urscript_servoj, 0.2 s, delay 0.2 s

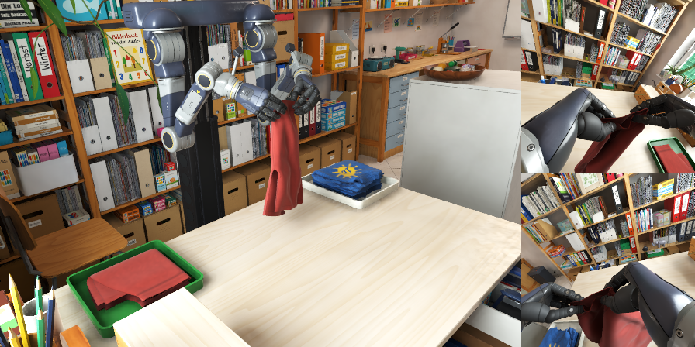R joints 2 6 -7 130 26 -76 49, 467 -51 435, 22 80 -56, 96 -27 0, 0, tips 14 40 125, 20 53 126, 6 52 128, -13 48 122, -28 49 110. L joints 7 10 -15 125 33 -78 42, 461 17 424, 6 -81 -59, -100 -7 0, 0, tips 15 -38 125, 22 -52 126, 2 -47 126, -13 -47 122, -27 -49 110. Torso joints 732. Base. Camera 1309 -902 717, -69 62 -38, 68 73 -5
servoj([0.0393, 0.1059, -0.1219, 2.2712, 0.4482, -1.3196, 0.8474]) # right
rq_move(255) # right
set_thumb([0.014, 0.040, 0.125]) # right
set_index([0.020, 0.053, 0.126]) # right
set_middle([0.006, 0.052, 0.128]) # right
set_ring([-0.013, 0.048, 0.122]) # right
set_little([-0.028, 0.049, 0.110]) # right
servoj([0.1218, 0.1766, -0.2533, 2.1786, 0.5729, -1.3565, 0.7385]) # left
rq_move(255) # left
set_thumb([0.015, -0.038, 0.125]) # left
set_index([0.022, -0.052, 0.126]) # left
set_middle([0.002, -0.047, 0.126]) # left
set_ring([-0.013, -0.047, 0.122]) # left
set_little([-0.027, -0.049, 0.110]) # left
set_torso([0.732])
set_base([0.000, 0.000, 0.0000])

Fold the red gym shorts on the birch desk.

servoj([0.0945, 0.1715, -0.0882, 2.2159, 0.6275, -1.4144, 0.7153]) # right
set_thumb([0.019, 0.074, 0.108]) # right
set_index([0.020, 0.033, 0.117]) # right
set_middle([0.005, 0.038, 0.120]) # right
set_ring([-0.013, 0.047, 0.122]) # right
servoj([0.1342, 0.2666, -0.2544, 2.1536, 0.6062, -1.4578, 0.7127]) # left
set_thumb([0.019, -0.072, 0.108]) # left
set_index([0.019, -0.031, 0.117]) # left
set_middle([0.005, -0.038, 0.121]) # left
set_base([0.000, 0.000, -0.0002])
